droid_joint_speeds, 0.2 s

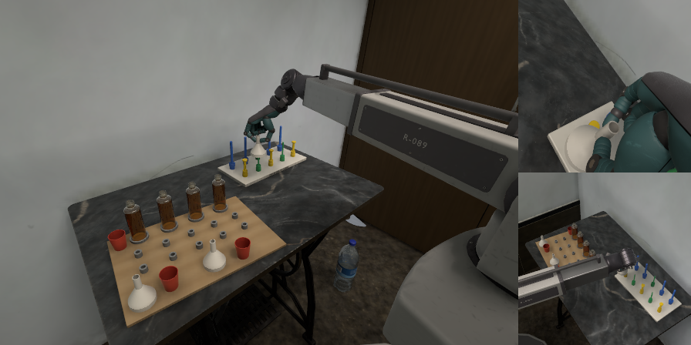R joints 0 93 171 30 -74 -45, 742 110 157, -13 7 -99, 71 70 -4, 0, tips 18 36 104, 19 59 104, 7 32 73, -8 28 67, -17 31 58. Torso joints 561. Base. Camera -5 488 499, 78 -40 -48, -45 -89 1

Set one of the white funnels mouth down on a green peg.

[0.09, 0.04, 0.113, -0.19, 0.20, 0.45, 1.00, 0.000, 0.000, 0.000, 0.000, 0.000, 0.000, 0.000, 0.000, 0.000, 0.000, 0.000, 0.000, 0.000, 0.000, 0.000, 0.000, 0.000, 0.000, 0.00]
